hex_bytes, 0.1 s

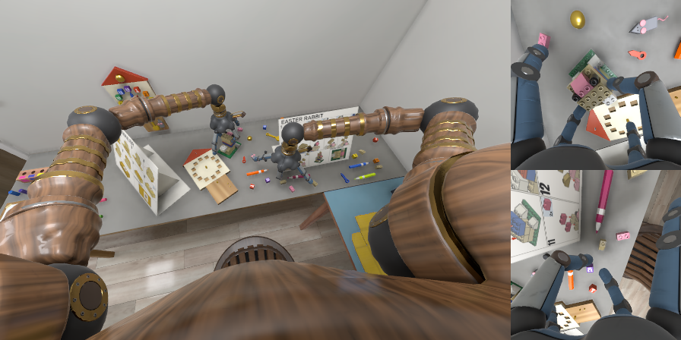R 135 753 414, 0 100 0, -44 0 -90, 24, tips 0 -21 179, 144 0 160, 0 22 179, -146 0 158. L -162 751 633, 2 100 3, 87 0 -49, 63, tips 0 41 177, 116 0 176, 0 -41 177, -116 0 176. Base. Camera 857, 0 87 49, 100 0 0

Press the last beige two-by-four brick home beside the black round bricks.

800800800800800800E098008008008008008008008008008008008008008008008008008009A380080F80D85C8007CA8007E580D7B78007D0800800800
